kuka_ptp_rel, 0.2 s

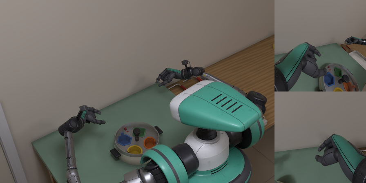R joints 45 59 -35 89 -82 38 -146, 622 -244 1000, 16 83 -53, 98 -19 1, 5, tips 15 32 124, 16 62 126, 6 43 74, -10 40 66, -21 39 60. L joints 55 65 -42 98 118 -53 18, 528 180 1062, -20 -79 -58, -97 26 -2, 31, tips 15 -15 124, 14 -79 126, 7 -43 74, -10 -40 66, -22 -39 60. Torso joints 258. Base. Camera -604 763 2286, 62 -44 -65, -59 -81 -2

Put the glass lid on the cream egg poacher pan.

END
